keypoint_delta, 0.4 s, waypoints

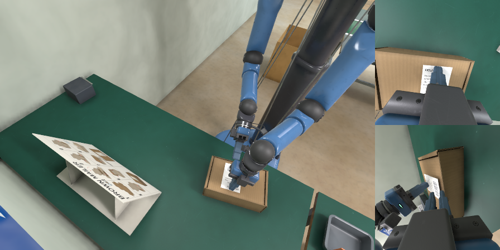R 246 738 433, -24 50 -83, 14 86 48, 12. L 215 750 309, -22 97 -11, -94 -18 31, 0. Base. Camera 841, 4 78 63, 100 -5 0

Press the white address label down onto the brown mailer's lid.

R461495552 L508495527501501501501501501 B500500500
